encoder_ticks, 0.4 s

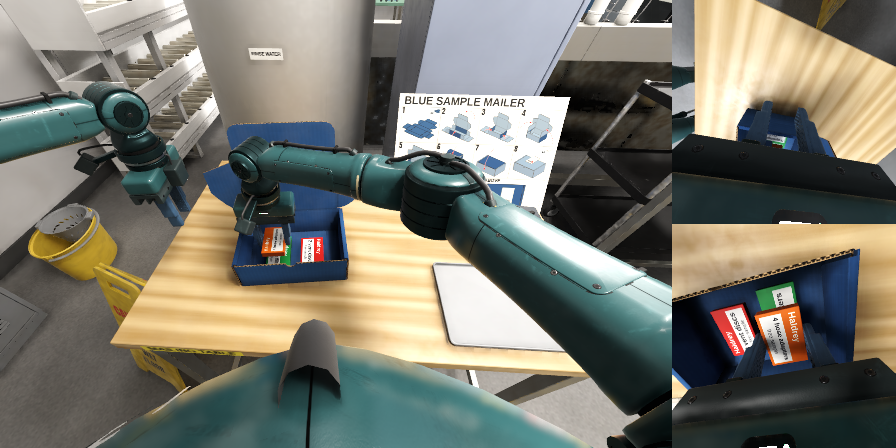R joints 78 -12 -92 50 81 -83 62, 500 107 873, 0 0 -100, 0 100 0, 48. L joints 96 50 -101 89 94 -84 -51, 508 279 961, -1 0 -100, 100 0 -1, 31. Torso joints 407. Base. Head -4 47. Camera 109 -5 1335, 68 -5 -73, -7 -100 0
2939,1915,1003,2611,2970,1103,2755,48,3141,2612,896,3064,3122,1096,1470,31,407,0,0,2048,2003,2583

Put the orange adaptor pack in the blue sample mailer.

2889,1902,987,2566,2940,1148,2730,43,3141,2612,897,3063,3123,1096,1469,31,408,0,0,2048,2004,2582
